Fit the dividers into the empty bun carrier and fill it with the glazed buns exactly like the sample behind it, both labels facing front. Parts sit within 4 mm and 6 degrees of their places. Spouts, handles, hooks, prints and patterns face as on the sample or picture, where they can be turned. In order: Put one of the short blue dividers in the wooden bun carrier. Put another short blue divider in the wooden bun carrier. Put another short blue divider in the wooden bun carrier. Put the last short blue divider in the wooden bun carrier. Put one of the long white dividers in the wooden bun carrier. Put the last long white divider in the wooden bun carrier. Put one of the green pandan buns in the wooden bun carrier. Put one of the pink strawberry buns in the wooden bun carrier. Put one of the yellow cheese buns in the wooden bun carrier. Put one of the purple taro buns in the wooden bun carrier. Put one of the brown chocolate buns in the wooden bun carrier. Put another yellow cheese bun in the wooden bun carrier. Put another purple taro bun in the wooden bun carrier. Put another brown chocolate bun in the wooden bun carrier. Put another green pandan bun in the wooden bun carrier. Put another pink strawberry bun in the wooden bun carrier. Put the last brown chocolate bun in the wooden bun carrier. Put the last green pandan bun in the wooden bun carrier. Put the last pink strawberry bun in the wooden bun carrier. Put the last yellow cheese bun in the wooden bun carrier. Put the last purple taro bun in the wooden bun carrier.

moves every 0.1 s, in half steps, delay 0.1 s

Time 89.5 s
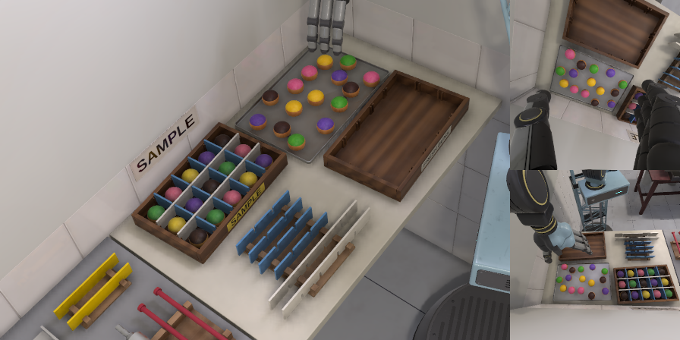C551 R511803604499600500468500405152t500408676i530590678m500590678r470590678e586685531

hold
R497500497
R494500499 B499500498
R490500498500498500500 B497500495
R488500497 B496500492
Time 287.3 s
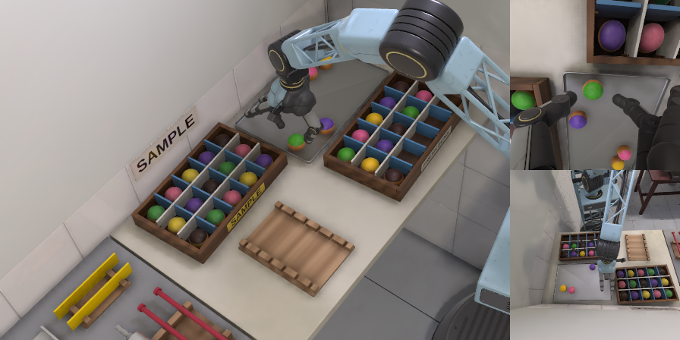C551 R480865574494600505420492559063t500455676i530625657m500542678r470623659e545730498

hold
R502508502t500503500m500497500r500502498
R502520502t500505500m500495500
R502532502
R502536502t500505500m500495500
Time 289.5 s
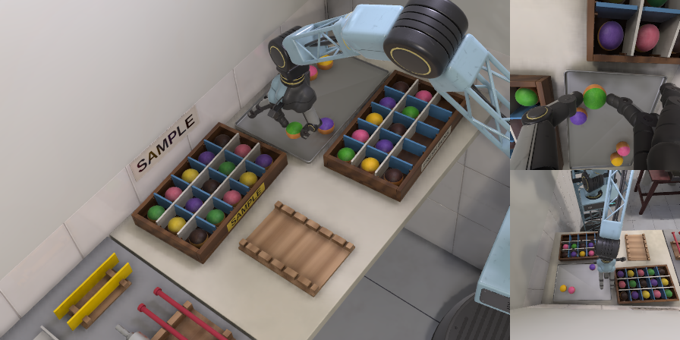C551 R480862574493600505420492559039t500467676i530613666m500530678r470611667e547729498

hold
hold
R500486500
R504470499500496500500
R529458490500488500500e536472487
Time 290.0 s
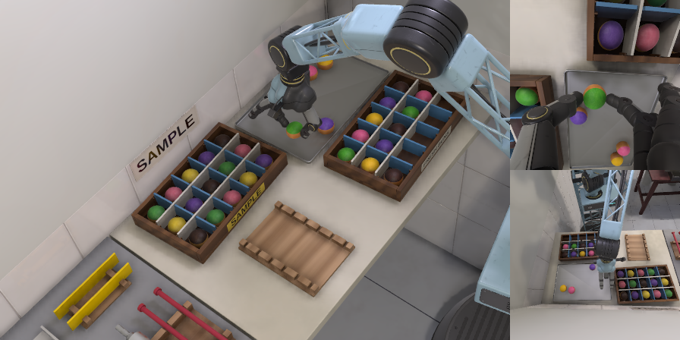C551 R480860574494600505420492559038t500467676i530611667m500529678r470611667e549728498

R557460482498478500500e554458485
R580472473498470500500e570452491
R591486469498466498500e577452496
R598496466498466498500
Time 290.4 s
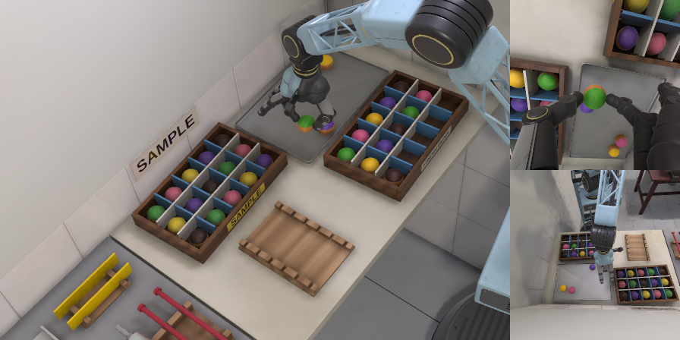C551 R493854570493600503410492544038t500467676i530611667m500529677r470611667e563718496

R600498467498466498500
R600500467498464498500
R598500466498464498500
R598500466499464496500
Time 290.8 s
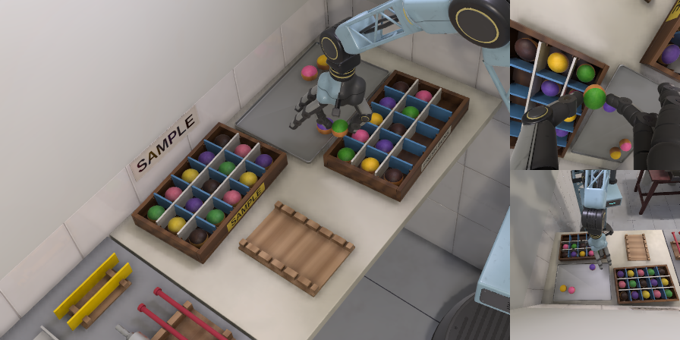C551 R514853563493600501402493518038t500468676i530611667m500529677r470611667e581709496

R598500466501466496500
R598500466500466498500
R598502466498468498500
R588508470498478498500
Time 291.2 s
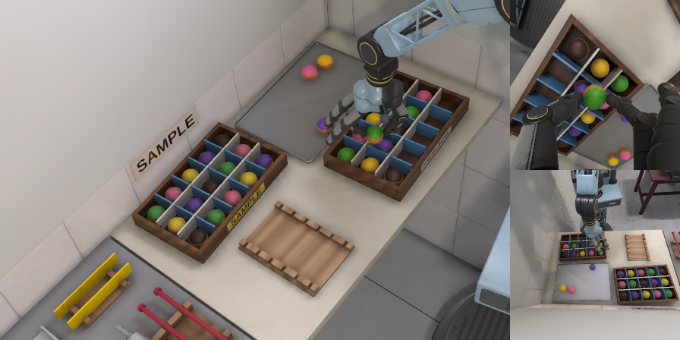C551 R536853556494600500400494493038t500468676i530611667m500529677r470611667e599704494

R575516474498490498500
R551520483
R526520492
R509514498500500498500
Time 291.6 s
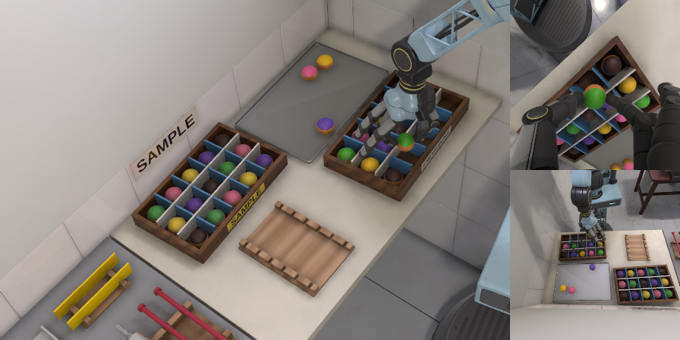C551 R550857551494600499401494485038t500468676i530611667m500529677r470611667e605703493

hold
hold
hold
hold
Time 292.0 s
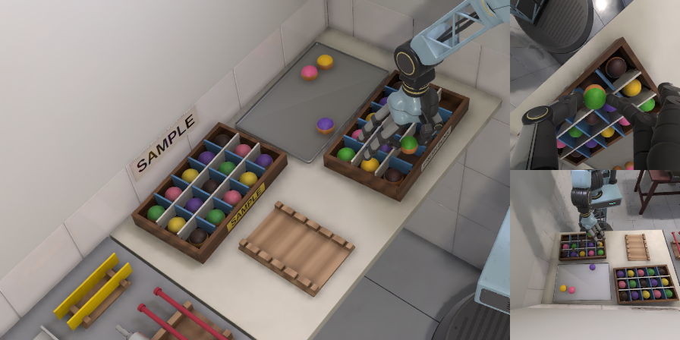C551 R550858551495600499401495485038t500468676i530611667m500529677r470611667e605703493

R500516500t500502500m500498500
R502530502t500499500m500500501
R500528502m500501500
R500516500
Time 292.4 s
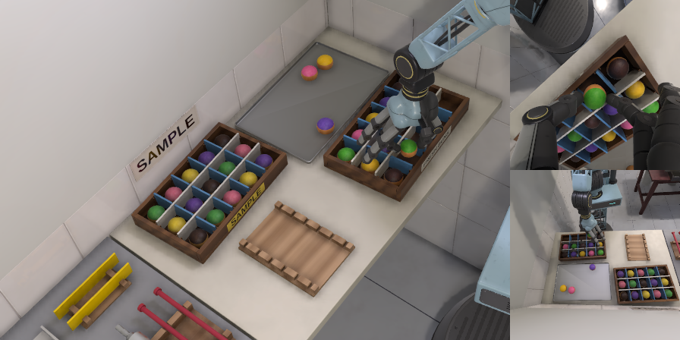C551 R550863551495600499401495485039t500467676i530611667m500530678r470611667e600704495

Rt500499500m500501499
R500498500500498502500t500497500i500505496m500504500r500505496
R498486500499498506500
R494476499497500512500i500505496r500505496
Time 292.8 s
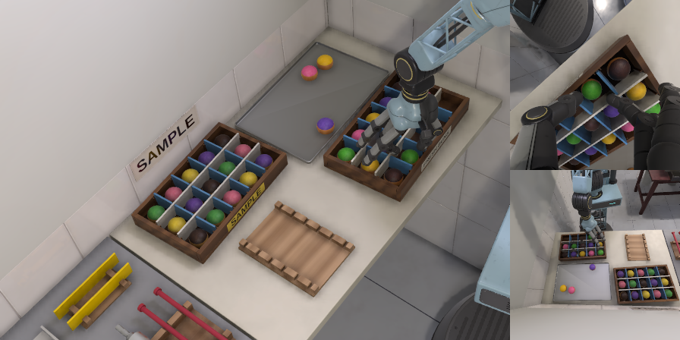C551 R550862551493600499401493484043t500465676i530614665m500532678r470614665e601704495

R482480496497500524500i500506496r500506496
R472488496495500532500i500506495r500507495
R472494498496500528500i500506495r500506495
R474496496497500522500i500504496r500504496
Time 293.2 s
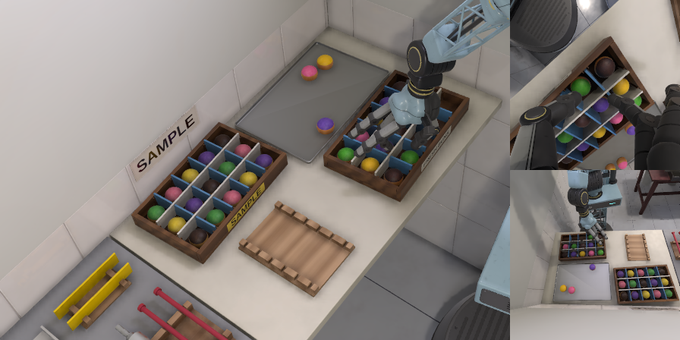C551 R545859550475597496404475485046t500464676i530621660m500533678r470621660e607702495

R484498499497500514500i500504497
Rr500502498
hold
hold
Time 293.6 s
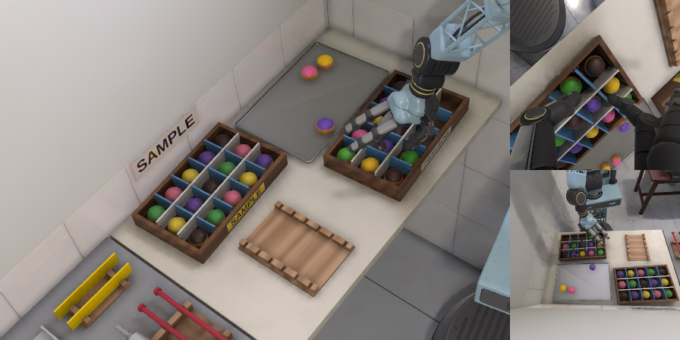C551 R543859550469595495406469485046t500464676i530625657m500533678r470624657e607703496

Rr500501500
hold
hold
R505506495t500496500m500504500
R510512492t500493500m500508500
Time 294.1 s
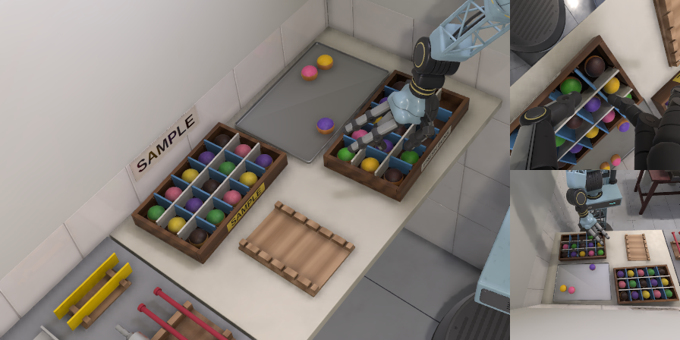C551 R543859550469595495406469485046t500464676i530625657m500533678r470625657e607703496

R510516494t500492500m500509500
R505516497
R502514500t500496500
R500510500
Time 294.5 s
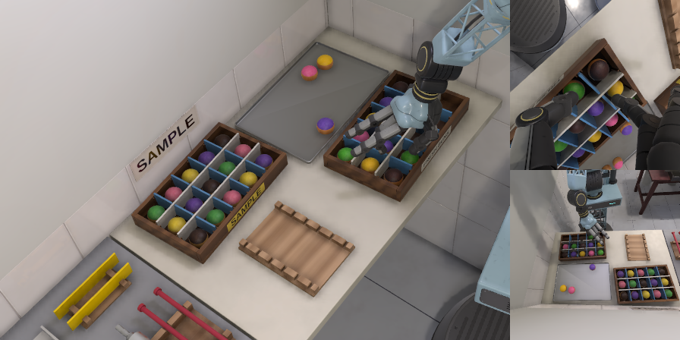C551 R544862549469595495406469485061t500457676i530625657m500542678r470625657e605703497

R496504501
R491502502
R491500502t500499500
hold
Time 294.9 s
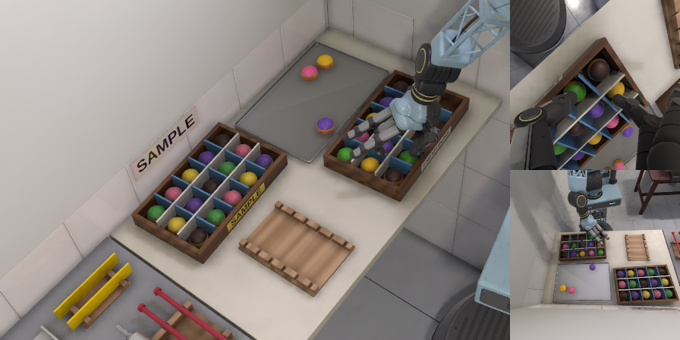C551 R543863549470595495406469485063t500456676i530625657m500542678r470625657e603703498

R500500500
hold
R500498500
R500484502
R496470509
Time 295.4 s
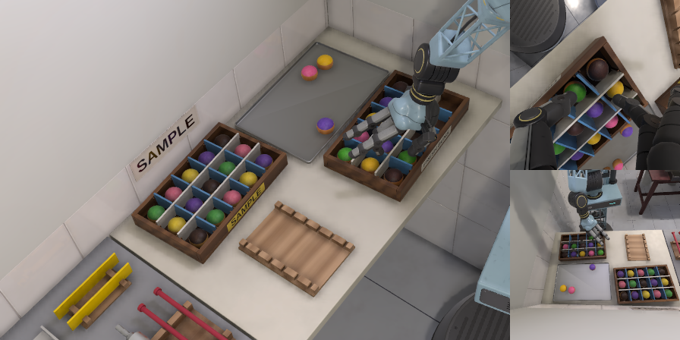C551 R543863549470595495406469485063t500455676i530625657m500542678r470625657e603703498

R482462533500496500500
R466466560500492498500e469506510
R454480578501480494500
R451492581501470494500
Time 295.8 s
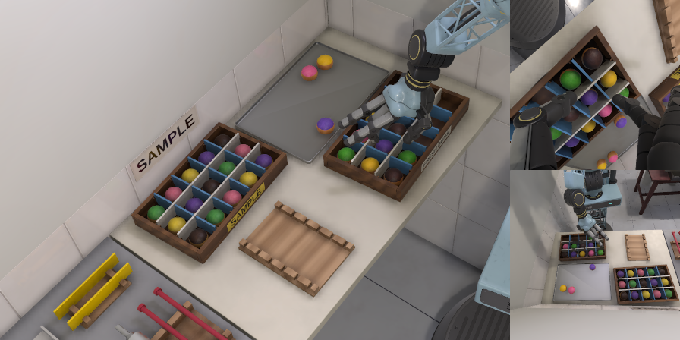C551 R538855558471595494407470481063t500455676i530625657m500542678r470625657e599704499

R453500582503464495500
R456500580504464493500
R456500578504464493500
R457500576503464495500
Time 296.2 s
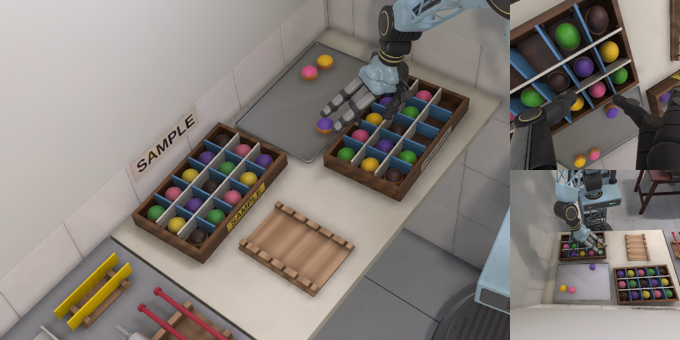C551 R528855575479597489413476456063t500455676i530625657m500542678r470625657e583711510

R456500578505464495500
R457500576505464495500e441540542
R455502576505464495500e443542543
R455502576507464495500e449542544
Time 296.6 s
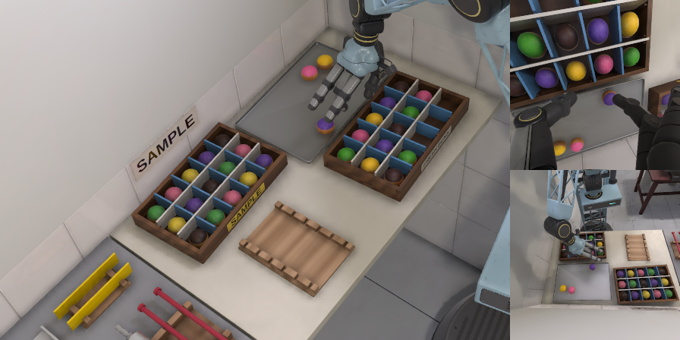C551 R520855589485598486426480436063t500455676i530625657m500542678r470625657e573717517

R456500578507464495500e455542545
R457500576507464497500e459544546
R457500576507464497500
R457500576509464498500
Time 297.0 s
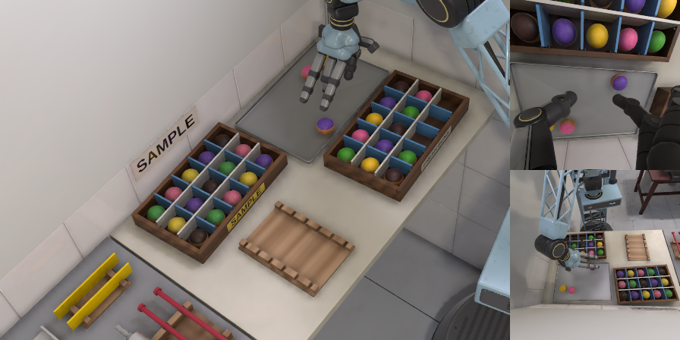C551 R509855608493599488448486415063t500455676i530625657m500542678r470625657e561729530

R455500576509464498500
R457500576509464498500
R456502578509464498500
R456508578508468500500
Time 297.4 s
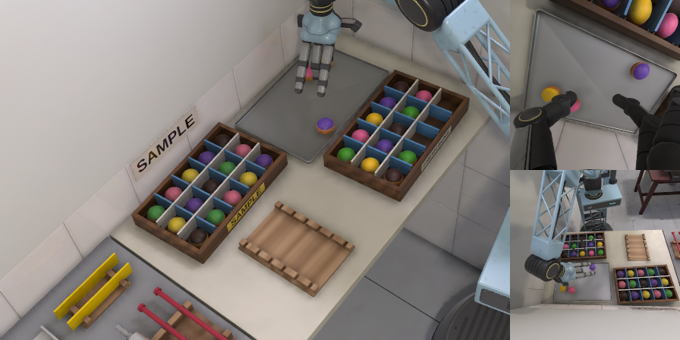C551 R500855625498600492473492404063t500455676i530625657m500542678r470625657e554741541

R460528569506476501500e469562546
R467544556504486501500
R481546533
R493536513
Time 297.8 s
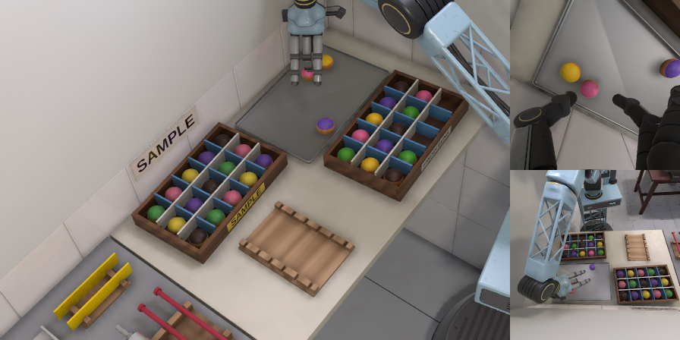C551 R492861638500600495489495401063t500455676i530625657m500542678r470625657e549753550

R502518500
R500506498
hold
hold
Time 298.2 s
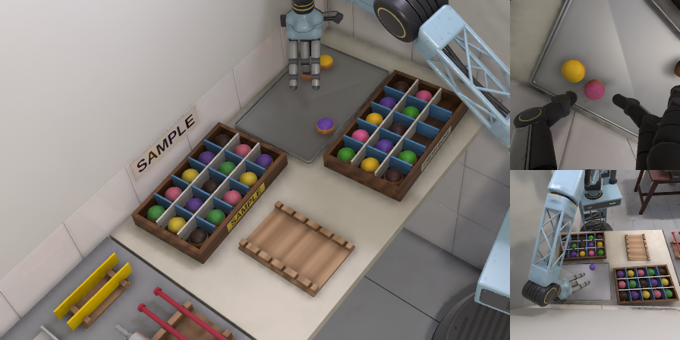C551 R492865639500600495488495401063t500455676i530625657m500542678r470625657e548754551

hold
R500508500t500503500m500497500
R500518500t500505500m500495500
R500530502
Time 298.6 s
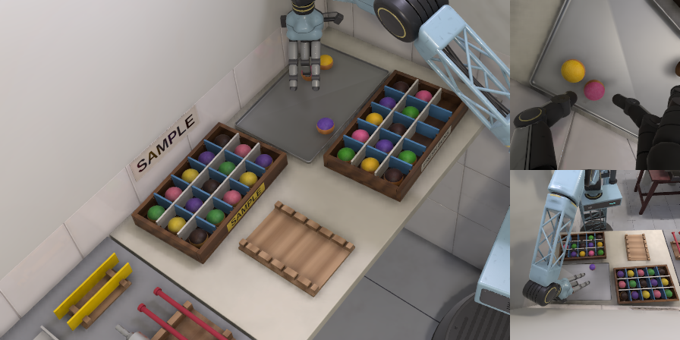C551 R492867639500600495488495401060t500457676i530625657m500540678r470625657e548755551

R500534502t500505500m500495500
R500530500t500505500m500496500
R500522498t500505500m500496500
Rt500505500m500496500
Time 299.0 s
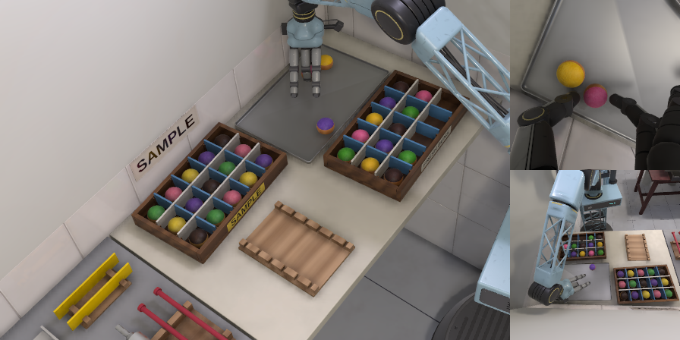C551 R491873639500600495488495401050t500462676i530625657m500535678r470625657e547757553

R500502500t500505500m500496500
Rt500505500m500496500
Rt500505500m500496500
Rt500502500m500500501
R500498500t500503499i500498502m500496499r500499501
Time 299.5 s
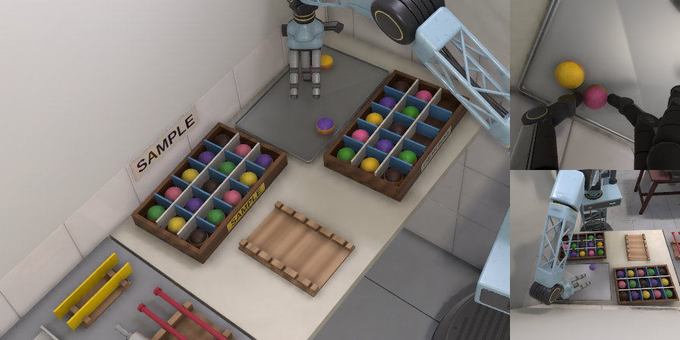C551 R491874639500600495488495401041t500467676i530625657m500532678r470625657e547757553

R500488500t500502499i500494505r500496504
R500476500t500503499i500493506m500494498r500494505
R500460500m500495499r500494505
R500452500i500494505r500496504
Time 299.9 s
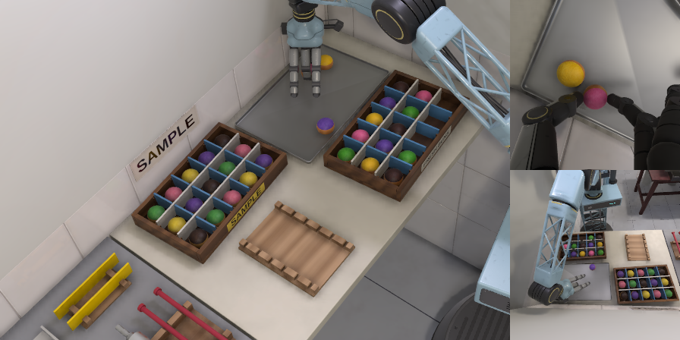C551 R491870639499600495488495401040t500468676i530619662m500531678r470620661e548755552

R500458500i500495504r500495504
R500470500r500497503
R500486500i500499501r500499501
Re495500495
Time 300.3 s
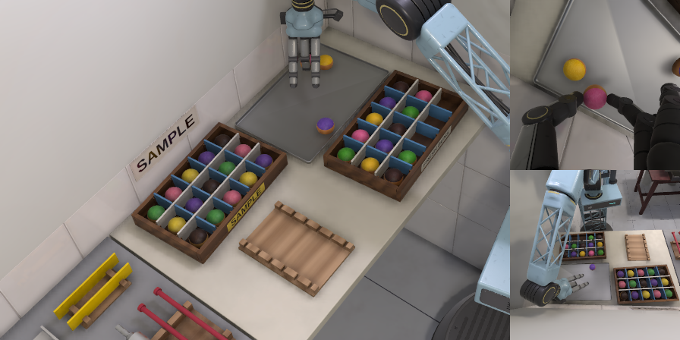C551 R491862639499600495488495401039t500468676i530614666m500530678r470615666e550753551

hold
Ri500501499
hold
hold
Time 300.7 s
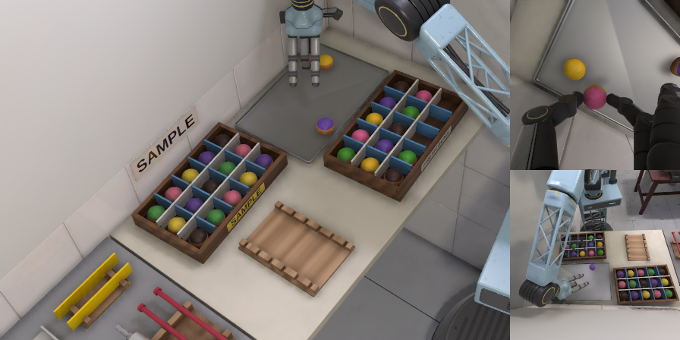C551 R491862639499600495488495401039t500468676i530615666m500530678r470616664e549753550

hold
R502482498
R508466493500504500500
R524458473500514500500
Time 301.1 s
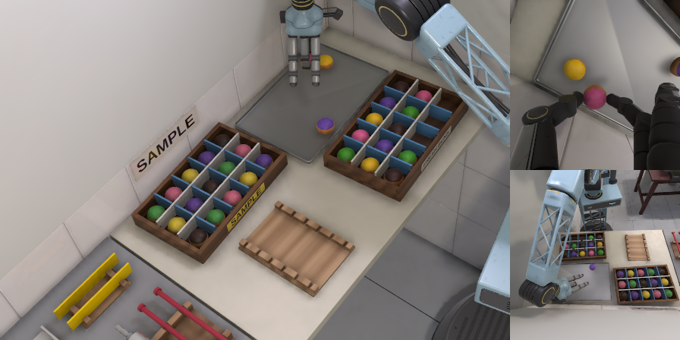C551 R492860639500600495488495401039t500468676i530613667m500530678r470616664e550751549

R544464450500526500500
R557474437500534500500
R562488432500538500500e526436436
R562498434500538498500e524444438
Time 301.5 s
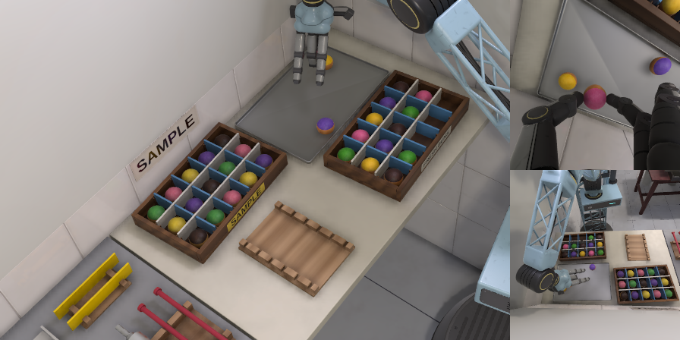C551 R501854628498600496468495405038t500468676i530613667m500530678r470617664e556737537

R562498432498538498500e527448442
R562498432498538500500e531452445
R562500434498538500500e532454446
R562500432498538500500e532458448
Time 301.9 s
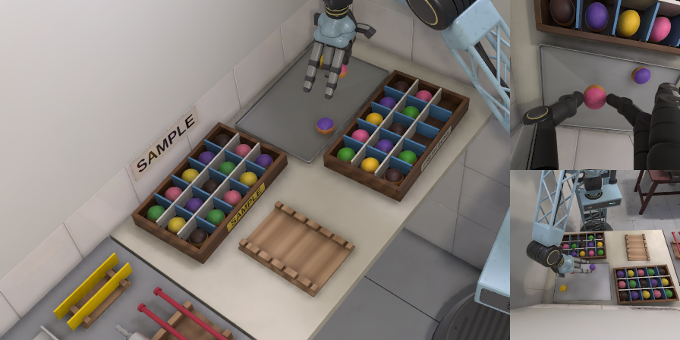C551 R515854614497600497443495418038t500468676i530613667m500530678r470617664e563726525

R562498432498538500500
R562498432498540498500
R562498434498540498500
R560500433498538498500
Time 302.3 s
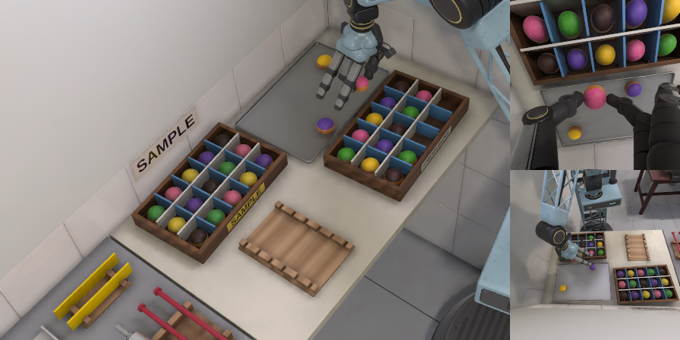C551 R527853601496600497424495436038t500468676i530613667m500530678r470617664e569719517

R562500432500538500500
R562498432500538500500
R562498432498538500500
R565500430498536498500e555472453
